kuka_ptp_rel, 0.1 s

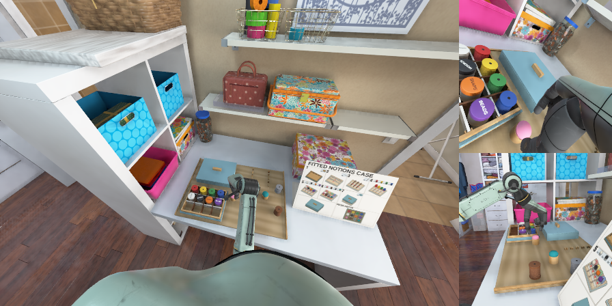R joints -24 3 112 16 -82 -23, 493 268 91, 0 1 -100, 64 77 0, 33, tips 19 20 149, 20 92 150, 8 52 89, -13 48 80. Torso joints 656. Base. Head 33 46. Camera 98 43 877, 59 37 -72, 54 -84 0

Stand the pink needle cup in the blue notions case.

PTP_REL {A1 0.06, A2 -0.15, A3 -0.03, A4 0.04, A5 0.16, A6 -0.11}
